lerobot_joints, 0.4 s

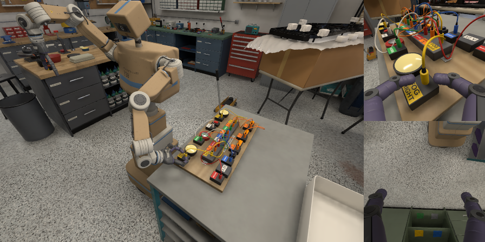R joints 148 10 -146 67 -84 64 31, 429 -290 1225, 2 0 -100, 0 100 0, 126, tips 0 -74 146, 0 74 147. L joints 79 -1 125 58 53 75 86, 232 517 890, -83 42 -37, 47 88 -7, 27, tips 0 22 130, 0 -22 131. Torso joints 527. Base. Camera 706 846 1551, -64 -48 -60, -60 80 0
{"right_j1.pos": 147.7, "right_j2.pos": 9.7, "right_j3.pos": -145.8, "right_j4.pos": 67.0, "right_j5.pos": -84.4, "right_j6.pos": 64.1, "right_j7.pos": 31.5, "right_grip.pos": 100, "right_thumb_x.pos": 0.0, "right_thumb_y.pos": -74.4, "right_thumb_z.pos": 146.1, "right_index_x.pos": 0.0, "right_index_y.pos": 73.7, "right_index_z.pos": 146.7, "left_j1.pos": 78.9, "left_j2.pos": -0.9, "left_j3.pos": 125.2, "left_j4.pos": 58.0, "left_j5.pos": 53.2, "left_j6.pos": 74.9, "left_j7.pos": 85.7, "left_grip.pos": 21, "left_thumb_x.pos": 0.0, "left_thumb_y.pos": 21.7, "left_thumb_z.pos": 130.0, "left_index_x.pos": 0.0, "left_index_y.pos": -21.8, "left_index_z.pos": 130.6, "t1.pos": 526.8, "forward.pos": 0.0, "left.pos": 0.0, "turn_left.pos": 0.0}

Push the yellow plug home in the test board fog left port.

{"right_j1.pos": 147.8, "right_j2.pos": 9.8, "right_j3.pos": -145.7, "right_j4.pos": 67.1, "right_j5.pos": -84.4, "right_j6.pos": 64.0, "right_j7.pos": 31.6, "right_grip.pos": 100, "right_thumb_x.pos": 0.0, "right_thumb_y.pos": -74.4, "right_thumb_z.pos": 146.1, "right_index_x.pos": 0.0, "right_index_y.pos": 73.6, "right_index_z.pos": 146.7, "left_j1.pos": 89.1, "left_j2.pos": -2.2, "left_j3.pos": 128.8, "left_j4.pos": 59.6, "left_j5.pos": 53.5, "left_j6.pos": 84.7, "left_j7.pos": 85.0, "left_grip.pos": 22, "left_thumb_x.pos": 0.0, "left_thumb_y.pos": 22.2, "left_thumb_z.pos": 129.9, "left_index_x.pos": 0.0, "left_index_y.pos": -21.9, "left_index_z.pos": 130.5, "t1.pos": 526.9, "forward.pos": 0.0, "left.pos": 0.0, "turn_left.pos": 0.0}
